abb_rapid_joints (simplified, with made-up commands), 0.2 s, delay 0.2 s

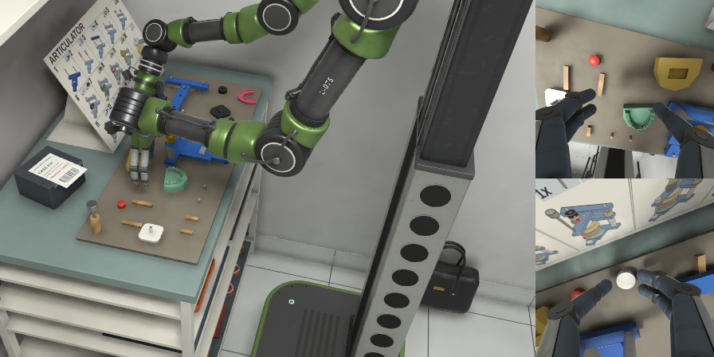R joints 2 29 43 43 -69 87, 630 -173 897, 0 0 -100, -25 -97 0, 34, tips 0 -26 145, 12 25 146, -12 25 146. L joints -9 12 78 39 -79 103, 545 76 953, 0 0 -100, 13 -99 0, 78, tips 0 48 146, 12 -48 147, -12 -47 147. Torso joints 831. Base. Camera 102 1089 1947, 10 -72 -68, -97 -21 8
T_ROB_R: MoveAbsJ [2.3,29.3,42.6,42.7,-68.6,86.8], v10, fine, tool0;
T_ROB_R: g_MoveTo 34.1;
T_ROB_R: Set_thumb [0.0,-26.0,145.0];
T_ROB_R: Set_index [11.5,24.9,146.3];
T_ROB_R: Set_middle [-11.5,25.5,146.3];
T_ROB_L: MoveAbsJ [-9.3,12.3,77.8,38.8,-79.4,103.1], v10, fine, tool0;
T_ROB_L: g_MoveTo 78.1;
T_ROB_L: Set_thumb [0.0,48.0,145.8];
T_ROB_L: Set_index [11.5,-47.5,147.0];
T_ROB_L: Set_middle [-11.5,-46.9,146.8];
Set_torso [830.6];
Set_base [0.0,0.0,0.0];

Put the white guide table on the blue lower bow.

T_ROB_R: MoveAbsJ [2.3,30.4,38.7,43.5,-66.5,84.6], v80, fine, tool0;
T_ROB_R: g_MoveTo 33.8;
T_ROB_R: Set_thumb [0.0,-26.1,144.9];
T_ROB_R: Set_index [11.5,25.0,146.2];
T_ROB_R: Set_middle [-11.5,25.6,146.2];
T_ROB_L: g_MoveTo 78.4;
T_ROB_L: Set_thumb [0.0,48.3,145.8];
T_ROB_L: Set_index [11.5,-47.9,147.0];
T_ROB_L: Set_middle [-11.5,-47.3,146.8];
